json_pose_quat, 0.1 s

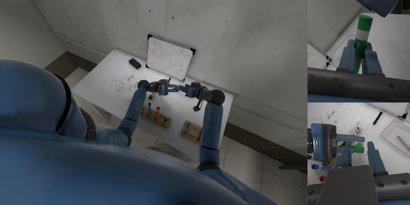R 563 37 1004, 47 65 -59, 69 -69 -21, 34. L 584 79 940, 52 -79 -32, -82 -35 -44, 19. Base. Camera 90 26 1604, 45 20 -87, 40 -92 0
{"right": {"position": [0.563, 0.037, 1.004], "rotation": [0.257, -0.842, -0.297, -0.369], "gripper": 0.034}, "left": {"position": [0.584, 0.079, 0.940], "rotation": [0.146, 0.600, -0.549, 0.563], "gripper": 0.019}, "base": [0.000, 0.000, 0.000]}

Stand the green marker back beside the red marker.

{"right": {"position": [0.566, 0.045, 0.991]}, "left": {"gripper": 0.000}}
